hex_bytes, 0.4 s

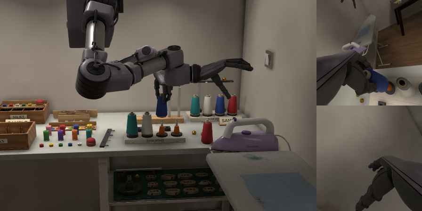R 277 285 1359, 82 57 -10, 57 -81 10, 96, tips 15 -12 123, 26 105 124, 5 106 125, -16 106 122, -40 102 103. L 21 485 1909, 0 100 0, -59 0 81, 36, tips 15 -19 125, 22 -69 126, 5 -70 126, -12 -42 56, -28 -40 52. Base. Camera 704, 0 26 96, 100 -1 0

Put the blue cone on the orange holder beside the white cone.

8008008008008008000008008008008008008008008008008008008008008008007F67EE91C800800800C7B800800800800800800800800800800800800800800800800800800
